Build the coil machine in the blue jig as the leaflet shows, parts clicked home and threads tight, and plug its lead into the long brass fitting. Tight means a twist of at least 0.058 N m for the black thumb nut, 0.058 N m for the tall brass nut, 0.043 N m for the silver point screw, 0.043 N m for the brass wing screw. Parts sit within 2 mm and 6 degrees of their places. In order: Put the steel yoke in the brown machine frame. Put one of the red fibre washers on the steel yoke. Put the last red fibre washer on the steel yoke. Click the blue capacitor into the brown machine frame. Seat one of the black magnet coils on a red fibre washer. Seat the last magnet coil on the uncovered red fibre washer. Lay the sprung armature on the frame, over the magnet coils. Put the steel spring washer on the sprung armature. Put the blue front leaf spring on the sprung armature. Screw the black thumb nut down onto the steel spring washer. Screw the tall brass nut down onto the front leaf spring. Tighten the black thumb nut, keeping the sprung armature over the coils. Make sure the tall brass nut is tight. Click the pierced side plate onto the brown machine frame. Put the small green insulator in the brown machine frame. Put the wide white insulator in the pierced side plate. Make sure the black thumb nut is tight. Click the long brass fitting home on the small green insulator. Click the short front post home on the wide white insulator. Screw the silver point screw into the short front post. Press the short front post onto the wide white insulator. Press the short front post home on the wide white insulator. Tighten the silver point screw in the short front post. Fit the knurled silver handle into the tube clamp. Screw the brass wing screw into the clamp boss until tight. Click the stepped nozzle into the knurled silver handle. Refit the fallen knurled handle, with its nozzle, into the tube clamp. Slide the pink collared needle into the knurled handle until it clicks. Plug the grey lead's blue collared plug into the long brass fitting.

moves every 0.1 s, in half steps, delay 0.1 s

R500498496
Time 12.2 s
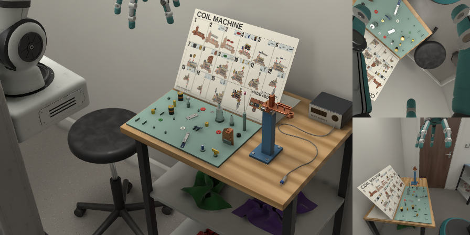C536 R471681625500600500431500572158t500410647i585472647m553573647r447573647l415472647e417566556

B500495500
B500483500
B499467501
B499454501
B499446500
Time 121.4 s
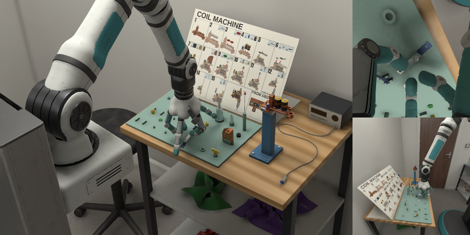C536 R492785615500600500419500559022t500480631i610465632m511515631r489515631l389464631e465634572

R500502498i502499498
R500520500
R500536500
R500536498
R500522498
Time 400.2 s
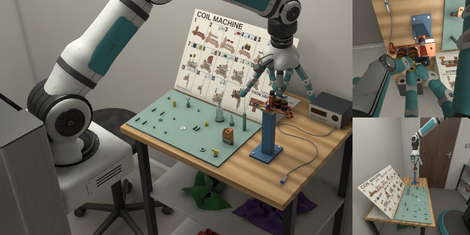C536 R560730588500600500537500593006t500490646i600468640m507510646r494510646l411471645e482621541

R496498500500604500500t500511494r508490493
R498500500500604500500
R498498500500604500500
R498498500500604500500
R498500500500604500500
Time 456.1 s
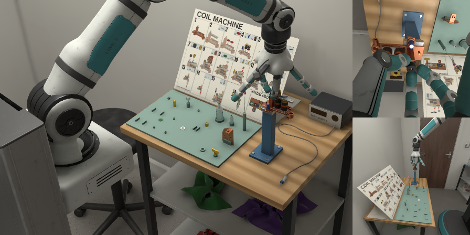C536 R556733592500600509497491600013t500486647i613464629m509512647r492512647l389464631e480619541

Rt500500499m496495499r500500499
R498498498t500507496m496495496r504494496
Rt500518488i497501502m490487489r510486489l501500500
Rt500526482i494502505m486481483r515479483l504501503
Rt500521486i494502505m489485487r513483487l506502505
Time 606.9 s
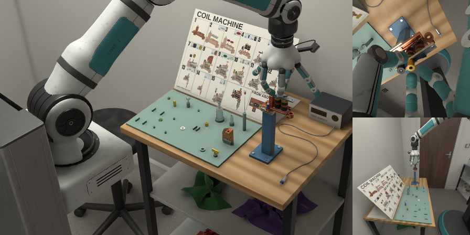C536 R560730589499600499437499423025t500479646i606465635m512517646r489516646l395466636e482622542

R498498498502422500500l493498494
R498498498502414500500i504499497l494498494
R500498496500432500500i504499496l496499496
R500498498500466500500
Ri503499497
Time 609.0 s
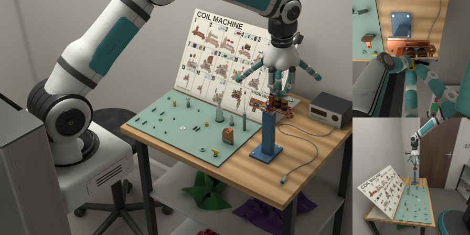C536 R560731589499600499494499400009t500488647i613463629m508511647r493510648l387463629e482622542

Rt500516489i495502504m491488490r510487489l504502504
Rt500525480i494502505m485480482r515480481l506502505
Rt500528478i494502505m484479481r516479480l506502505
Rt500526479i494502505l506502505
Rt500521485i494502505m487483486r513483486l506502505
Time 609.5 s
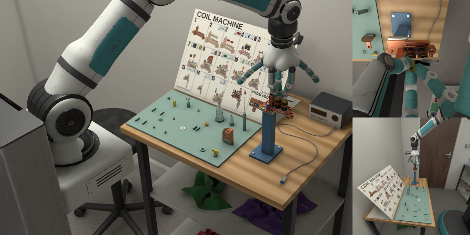C536 R560731589499600499494499400005t500490645i606466635m507509646r494508646l394465635e482622542

Rt500518487i494502504m488486488r511485488l506502505
Rt500518488i494502504l506502504
Ri494502504l506502504
Ri493502504
R500496498i493502504l505502503
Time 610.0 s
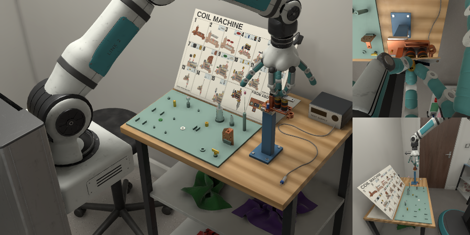C536 R560731589499600499494499400005t500489646i597469641m507509646r494508646l402468641e482622542

Rt500519487i493502504
hold
Ri496501502l503501501
hold
R500496498500504498500m487487488l503501501
R500496498500524498500l503501501
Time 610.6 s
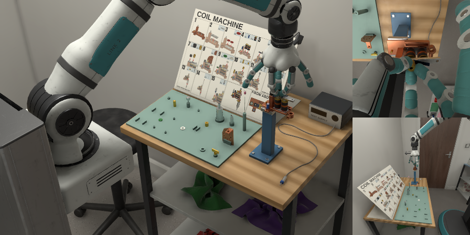C536 R560731589499600499494499400005t500489646i589471645m507509646r494508646l408470644e482622542

R500496498500540500500
R500496498500530500500t500521484m487484486r513483485
R500496498500512500500t500524482m485482484r513480483
Rt500526480m484480482r514478481
Rm484480481
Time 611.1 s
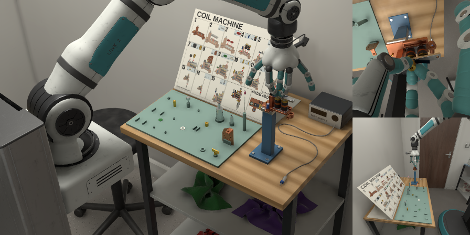C536 R560731589499600499474499403005t500490645i589471645m507510646r496509646l411471645e482622542

R500496498502504500500
R500496498502518500500m484479481r513478481
R502494498500530500500m486479482r512478482
R502496498500524498500
hold
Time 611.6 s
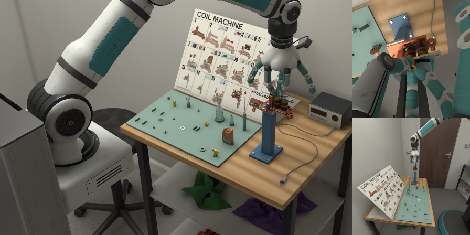C536 R560731589499600499461499408005t500490645i589471645m505510646r496509646l411471645e482622542

Rm487478482
R502494498500500500500
hold
hold
Rm488478482r511477482
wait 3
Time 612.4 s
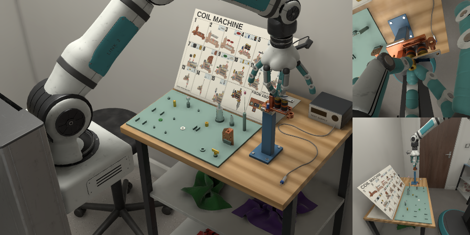C536 R560731589499600499459499409004t500490645i589471645m506510646r496508646l411471645e482622542

hold
Rm488478482r510477482
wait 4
Rm489477482r509476482
hold
R502496500500510500500
R502496500500526500500
R502494498502528500500
R502494498502516498500
R504496498500506498500
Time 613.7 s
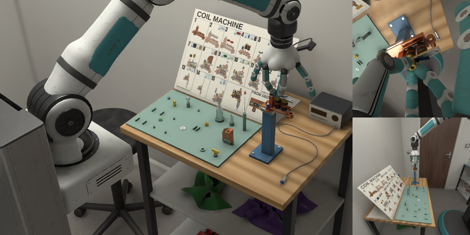C536 R560731589499600500446499416004t500490645i589471645m507509646r496508645l411471645e482622542

hold
Rt501526480r508476482
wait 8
Rt501526480r507476483
hold
hold
Rt501526480
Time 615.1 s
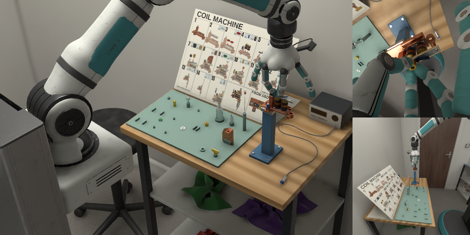C536 R560731589500600499445499416004t500492645i589471645m507511646r493495640l411471645e482622542

Rt501523482m486475480r515494490
hold
hold
Rt500521484m490477484r513494491
Rt500510494m496490494r506498496
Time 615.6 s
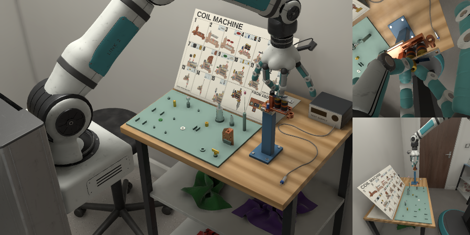C536 R560731589500600499445499416004t500492644i589471645m506511646r493495640l411471645e482622542

Rt500499500m499500500r499500500
Rm500501500r500501500
Rt500499500m501500500r500501500
R498498498t500500499m501500499r500502500
R498498498t500498499m502501499r499503500
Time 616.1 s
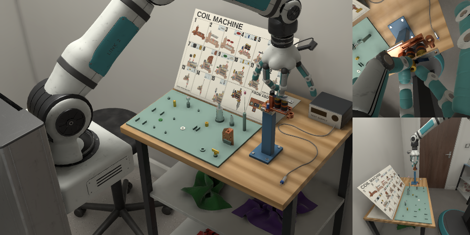C536 R560730589500600499445499416008t500489645i589471645m507513647r491495640l411471645e482622542

Rt500494500i506498497m504504499r496510502l494498497
Rt500492501i513496492m506505500r493514504l486495492
Rt500493502i513496492m504503501r493515506l484495491
Ri513496491r499516505l485495490
Rt500498501i510497492r502510503l490497492
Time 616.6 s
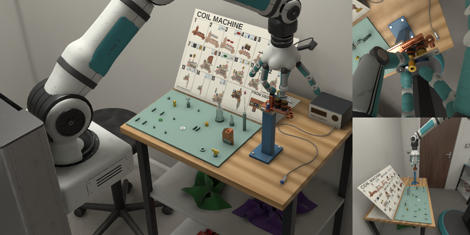C536 R560730589500600499445499416023t500481646i601467638m512518647r485509644l396466637e482622542

Ri508497494l494498495
R498496498t500499500i506498496
R498492498i504499497l496499496
R498486498i502500498
R500482498i501500499l497499497
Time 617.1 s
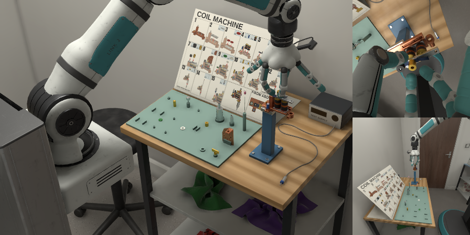C536 R560729589500600499445499416026t500479646i610464632m512518647r488517646l390465632e482621542

R500486498i504499496l498499498
Ri504499496
Ri504499496l496499496
Ri502499497
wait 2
R498484496i502499498
R498474496
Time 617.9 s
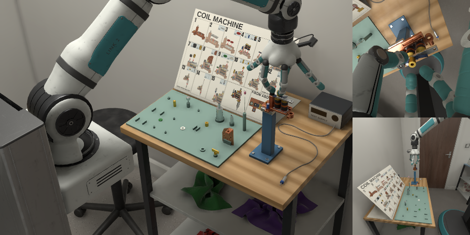C536 R560728589500600499445499416026t500479646i609465633m512518647r488517646l389464631e482621541

R498478496i502499498
Ri504499496
hold
hold
Ri502499498
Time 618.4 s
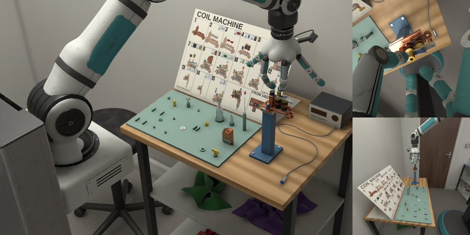C536 R560724588500600499445499416026t500479646i609465633m512518647r488517646l389464631e481620541

hold
hold
Ri504499496
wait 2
Rt500496501i502499498m502502501r498503502l498499498
Rt500480506i496501503m512516505r488516506l505501504
Rt500458506i487504509m526536505r474536506l515504510
Rt500444501i481506512m535548500r465548500l522507514
Rt500451495i484506508m530541495r470541495l519506510
Rr482525493
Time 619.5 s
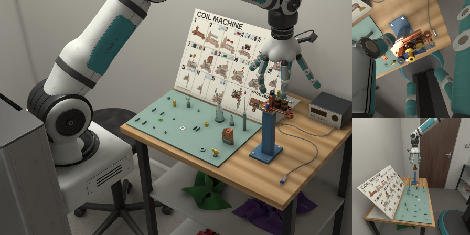C536 R560724588500600499445499416122t500430652i591470646m540556653r460556653l408470645e481620541

Rt500487496i497501500
Rt500496498
hold
R498498498500476500500t500508500i497501500m499498500r502498500l503501500
R498498498500432500500t500512500i494502500m496495500r504495500l506502500
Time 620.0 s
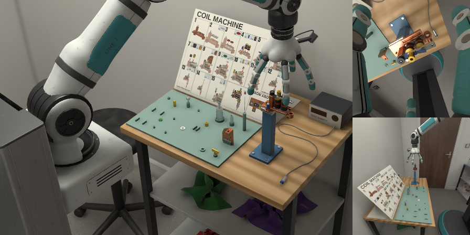C536 R560724588500600499447499415158t500410647i585472647m552572647r447572647l415472647e480620541

R498498498500402500500t500512500i491503500m495492500r505492500l509503500
R498498498500396500500t500508499i490503499m494492499r506492499l510503499
R498498498500396500500t500505499i491503499m494492499r506491499l510503499
R500498498500396500500t500504500i491503500m494492500r506491500l510503500
R500498498500396500500t500505500i491503500m494492500r506491500l510503500
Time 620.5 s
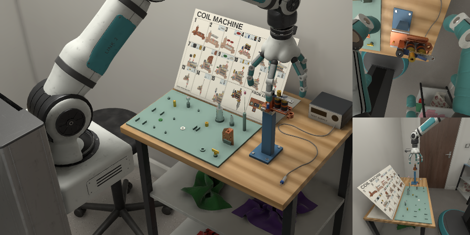C536 R560724588500600499532499405133t500426646i571477647m544561647r456560646l429477646e480619541

R500500498500396500500t500505500i489503500m494491500r507491500l510504500
R498498496500396502500t500506500i489503500m494491500r507491500l511504500
R498498496500396502500t500507500i489503500m494491500r507491500l511504500
R500498498500396500500t500508500i490504500m493491500r507491500l511504500
R500498498500396500500t500508500i489504500m493491500r507490500l511504500
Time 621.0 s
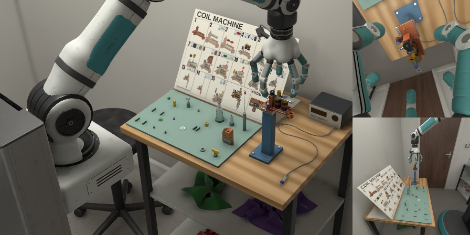C536 R560724588500600499596500472106t500435647i556481647m535548647r466547646l445482647e480619541

R498498498500396500500t500509500i489504500m493491500r507490500l511504500
R498498498500396500500t500508500i489504500m493490500r507490500l511503500
R500498498500396500500t500509500i489504500m493490500r507491500l512503500
R500498498500396500500t500510500i488504500m493490500r507491500l512503500
R500498498500396500500t500511500i488504500m493490500r507490500l511504500
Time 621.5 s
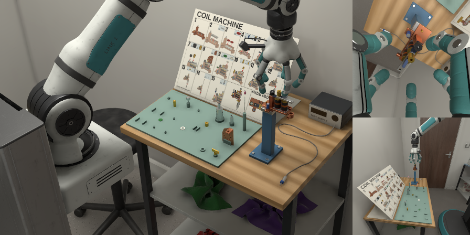C536 R560724588501600500583499555077t500447647i542487647m526536647r475534647l459487647e480619540

R498498498500396500500t500511500i488504500m493490500r507490500l511504500
R498498498500398500500t500511500i489503500m493490500r507490500l511504500
R498498498500426500500t500511500i489503500m493490500r507490500l512504500
R500498498500468500500t500511500i494502500m496495500r503496500l505502500
Rt500511500i494502500m496495500r503495500l506502500
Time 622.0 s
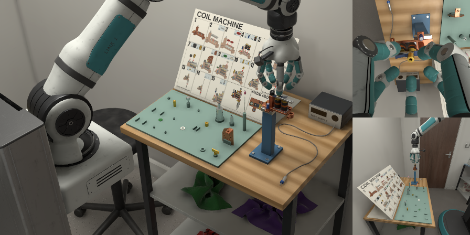C536 R560724588501600500508500600040t500465647i524492647m515520647r486519647l477493647e480619540

Rt500511500i495502500m497496500r502497500l504501500
R498498498t500509500i498501499m499498499r501499499l502500499
Rt500507497i488504494m492490494r507490494l512504494
Rt500501500i498500500m499499500r501499500l501500500
Rt500502500i500500501m500501501
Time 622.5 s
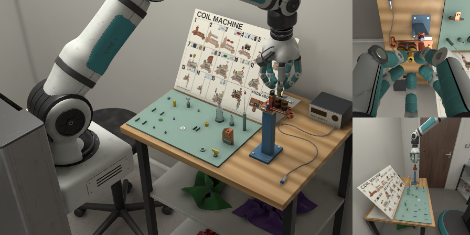C536 R560724588501600500508500600018t500480645i515495645m509513645r491513644l485495644e480619540

Rt500508497i492502496m495493496r504494496l507502496
Rt500500501i502499501m501502501r499502501l498499501
Rt500499501i503499501m502502501
Rt500497502
R498504498
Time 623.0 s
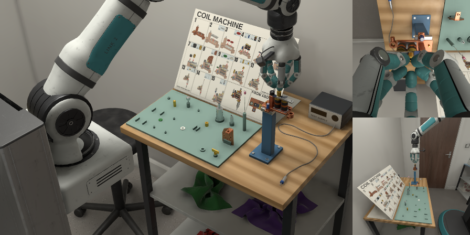C536 R560724588501600500508500600019t500481646i516494646m510514646r490514646l484494646e480619540

R498516498
R500520498
hold
hold
hold
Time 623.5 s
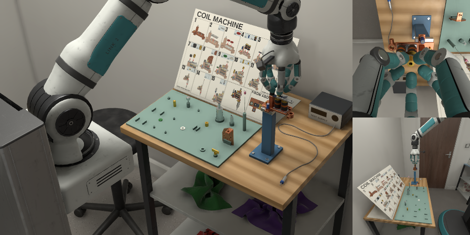C536 R560728588500600500508500600022t500481647i518494646m511515647r489515647l482494647e481620541

R498498498
R498504498
R498514498
R498516496
hold
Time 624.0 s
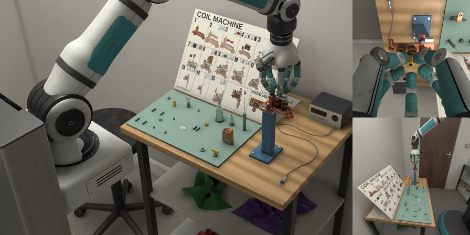C536 R560730588501600500508500600022t500481647i518494646m511515647r489515647l482494647e482621541

R500500498
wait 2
Rt500503500i497501500m498498500r502497500l503501500
Rt500505500i496502500m497497500r503496500l505502500
Rt500505500i495502500m497496500r503496500
Rt500505500i495502500m497496500r503496500l505502500
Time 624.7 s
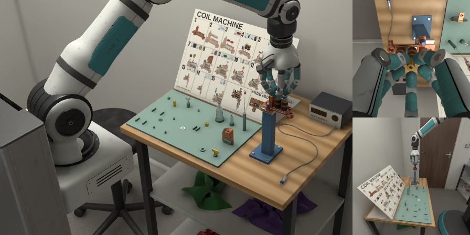C536 R560730588501600500508500600016t500484647i515495647m510513647r491513647l485495647e482621541

Rt500505500i495502500m497496500r503496500l505502500
Rt500505500i495502500m497496500r503495500l505502500
Rt500500499i498500499m496495499r501499499l501500499
Rt500502499i497501498m498498499r502497498l504501498
R498500498t500511494i485505491m491489491r509487490l516505490
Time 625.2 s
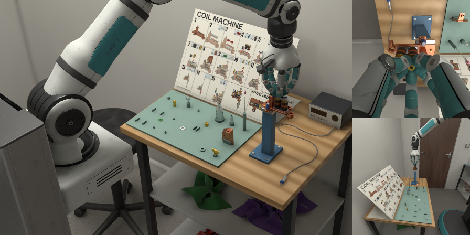C536 R560730588501600500508500600009t500487647i512496648m507509648r493510648l488496648e482621541

Rt500520488i474509481m485479481r516477481l527509480
Rt500526481i466511471m480472471r521471471l535511470
Rt500525482i467510472m481473473
Ri467508473m480474473r521473472l534508472
hold
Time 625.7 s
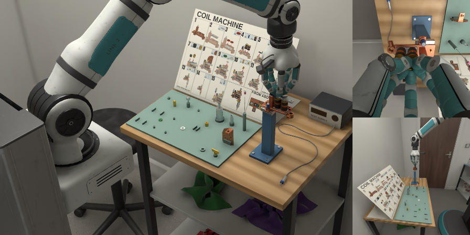C536 R560730588501600500508500600004t500490646i510499646m506508646r493508646l490498646e482621541

Ri467506473
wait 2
R498498498500522500500
R498498498500542500500
R500496498500532500500i467505473r522474472l534507472
R500496498502512500500
hold
